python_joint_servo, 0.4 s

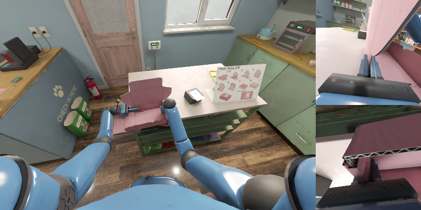R joints -19 20 97 -6 -93 2, 606 -59 883, 42 4 -91, -24 97 -7, 16. L joints 18 32 48 85 -98 79, 616 162 906, 17 -98 -5, -99 -17 1, 9. Torso joints 637. Base. Head 0 50. Camera 103 2 1559, 65 0 -76, 0 -100 0
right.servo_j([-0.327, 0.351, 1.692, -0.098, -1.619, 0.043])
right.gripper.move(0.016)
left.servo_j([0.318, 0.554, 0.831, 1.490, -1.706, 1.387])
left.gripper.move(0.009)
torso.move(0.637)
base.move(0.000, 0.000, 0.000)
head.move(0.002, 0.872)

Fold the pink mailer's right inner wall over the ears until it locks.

right.servo_j([-0.307, 0.346, 1.691, -0.054, -1.614, 0.038])
right.gripper.move(0.006)
left.servo_j([0.318, 0.569, 0.805, 1.488, -1.712, 1.374])
left.gripper.move(0.026)
torso.move(0.635)
head.move(0.003, 0.872)
